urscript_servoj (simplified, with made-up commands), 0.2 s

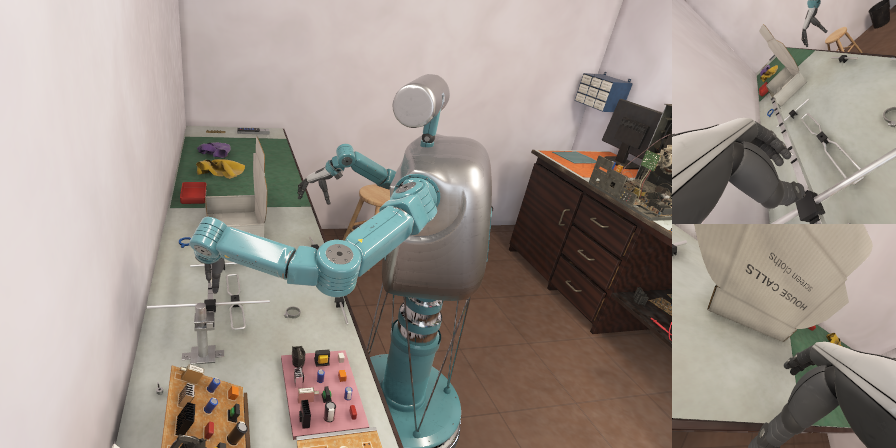R joints 25 39 -14 123 28 -88 30, 492 -282 103, 0 0 -100, 100 0 0, 96, tips 15 -12 123, 21 106 124, 4 106 125. L joints 67 69 -50 74 108 -74 -58, 523 446 175, 1 -1 -100, -57 82 -2, 38, tips 15 -21 125, 21 -73 126, 4 -73 125. Torso joints 262. Base. Camera 21 1313 886, 20 -86 -47, -96 -27 9
right: servoj([0.4344, 0.6807, -0.2505, 2.1403, 0.4963, -1.5361, 0.5255])
right: rq_move(0)
right: set_thumb([0.015, -0.012, 0.123])
right: set_index([0.021, 0.106, 0.124])
right: set_middle([0.004, 0.106, 0.125])
left: servoj([1.1653, 1.2124, -0.8709, 1.2932, 1.8935, -1.2903, -1.0135])
left: rq_move(155)
left: set_thumb([0.015, -0.021, 0.125])
left: set_index([0.021, -0.073, 0.126])
left: set_middle([0.004, -0.073, 0.125])
set_torso([0.262])
set_base([0.000, 0.000, 0.0000])

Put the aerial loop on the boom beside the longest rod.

right: servoj([0.4340, 0.6803, -0.2509, 2.1392, 0.4957, -1.5349, 0.5252])
left: servoj([1.1261, 1.2761, -0.8750, 1.4939, 1.8300, -1.1223, -0.7264])
left: rq_move(152)
left: set_thumb([0.015, -0.020, 0.125])
left: set_middle([0.004, -0.073, 0.126])
set_base([0.000, 0.000, -0.0002])
